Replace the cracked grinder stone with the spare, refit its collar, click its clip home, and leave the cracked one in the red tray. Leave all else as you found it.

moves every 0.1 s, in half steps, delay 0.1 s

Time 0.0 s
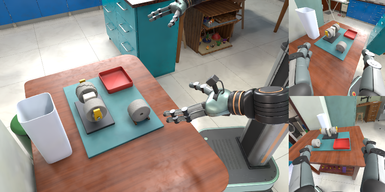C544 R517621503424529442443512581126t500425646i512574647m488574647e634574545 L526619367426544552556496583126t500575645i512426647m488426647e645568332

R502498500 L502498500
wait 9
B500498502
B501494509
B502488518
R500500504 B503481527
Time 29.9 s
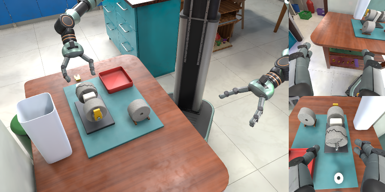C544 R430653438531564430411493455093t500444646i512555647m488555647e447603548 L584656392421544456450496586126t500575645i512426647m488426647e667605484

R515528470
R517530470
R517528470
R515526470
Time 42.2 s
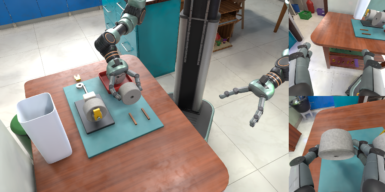C544 R479656421541558430411509455076t500452646i512544646m488544646e485625534 L584656392421544456450496586126t500575645i512426647m488426647e667605484

R419456570495500507500
R414468569495500509500
R410480565495500509500
R405494560497500506500
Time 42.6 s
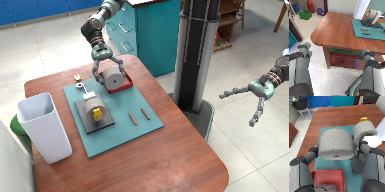C544 R459649437538557427411502455076t500452646i512544646m488544646e457608556 L584656392421544456450496586126t500575645i512426647m488426647e667605484

R399506556497500506500
R399514552497500506500
R398520548497500506500
R407530533497500506500
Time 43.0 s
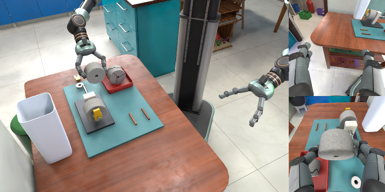C544 R440652447535558426411497455076t500452646i512544646m488544646e446595561 L584656392421544456450496586126t500575645i512426647m488426647e667605484

R415542517497500506500
R441546496
R472540483
R492522485
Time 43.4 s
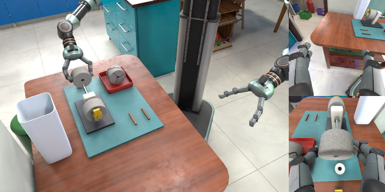C544 R424662448534557425411494455076t500452646i512544646m488544646e447601553 L583656392421544456450496586126t500575645i512426647m488426647e667605484

R502504496
hold
hold
hold
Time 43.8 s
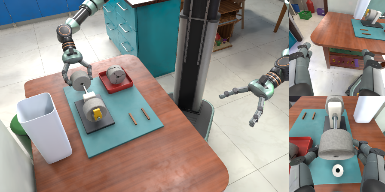C544 R424664448534558426411493455076t500451646i512544646m488544646e448602552 L584656393421544456450496586126t500575645i512426647m488426647e667605484

hold
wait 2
R502494502
R504494502
hold
